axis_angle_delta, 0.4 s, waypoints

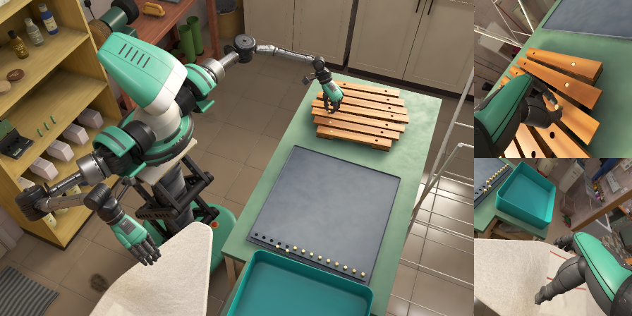R 346 -398 272, 0 0 -100, 100 0 0, 96, tips 15 -12 123, 21 106 124, 4 106 125, -12 107 122, -28 104 102. L 430 637 53, -2 1 -100, -98 20 2, 4, tips 16 -34 125, 16 -60 125, 7 -44 71, -10 -40 63, -22 -40 57. Base. Camera 1015 -687 1449, -42 48 -77, 79 60 -6

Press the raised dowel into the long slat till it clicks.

right position: 0.0 0.0 0.0; thumb: 0.0 0.0 0.0; index: 0.0 0.0 0.0; middle: 0.0 0.0 0.0; ring: 0.0 0.0 0.0; little: 0.0 0.0 0.0
left position: -1.3 0.2 1.8; rotation: 0.19 0.98 -0.01 3.9; gripper: 2.5; thumb: 0.0 1.4 -0.1; index: -0.1 -1.4 0.0; middle: 0.0 0.0 0.2; ring: 0.0 0.0 0.2; little: 0.0 0.0 0.2
base: 0.0 0.0 0.0
